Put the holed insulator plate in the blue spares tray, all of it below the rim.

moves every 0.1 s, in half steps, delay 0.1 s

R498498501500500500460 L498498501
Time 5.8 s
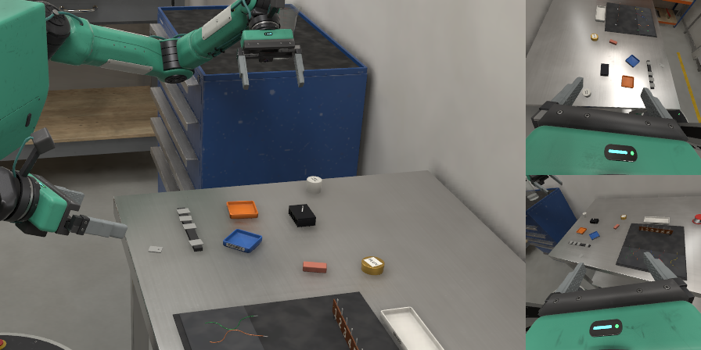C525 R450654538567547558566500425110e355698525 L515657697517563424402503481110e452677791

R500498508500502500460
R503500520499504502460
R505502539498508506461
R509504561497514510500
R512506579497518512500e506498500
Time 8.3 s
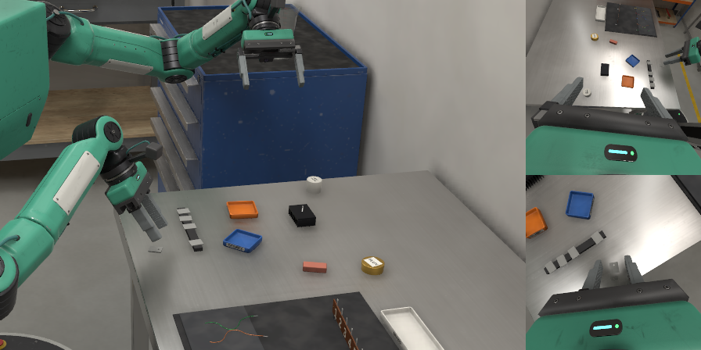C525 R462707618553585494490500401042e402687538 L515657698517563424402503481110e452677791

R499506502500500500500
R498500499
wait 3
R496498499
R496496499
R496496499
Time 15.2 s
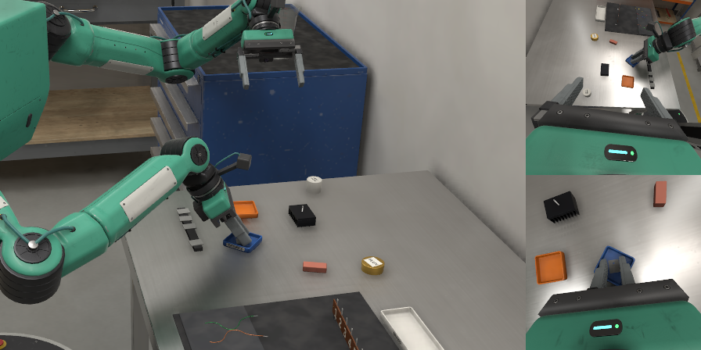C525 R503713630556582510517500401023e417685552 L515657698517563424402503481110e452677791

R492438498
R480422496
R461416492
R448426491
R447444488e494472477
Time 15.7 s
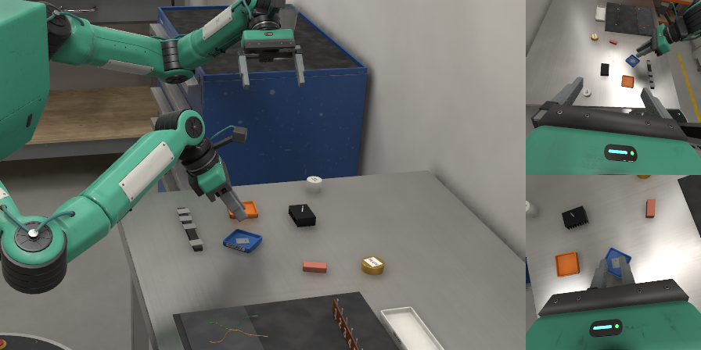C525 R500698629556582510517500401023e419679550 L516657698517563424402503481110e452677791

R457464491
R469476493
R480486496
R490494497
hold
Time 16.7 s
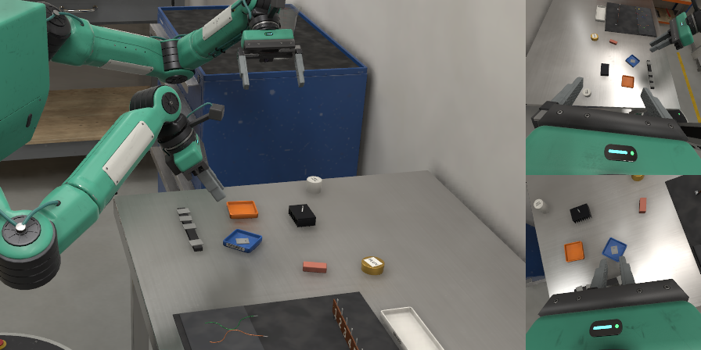C525 R490689627556582510517500401023e417674545 L515657698517563424402503481110e452677791

hold
hold
hold
hold
hold
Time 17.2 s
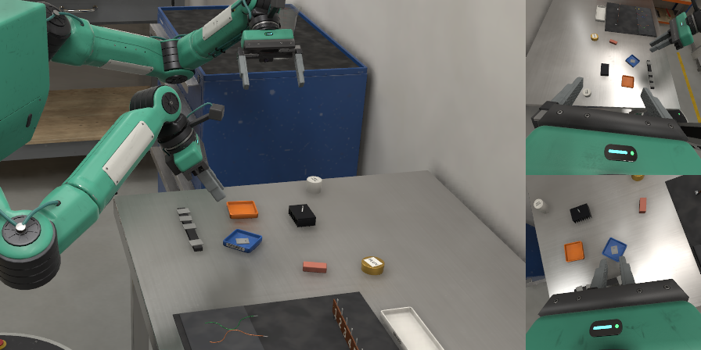C525 R490689627556582510517500401023e417674545 L515657698517563424402503481110e452677791

done
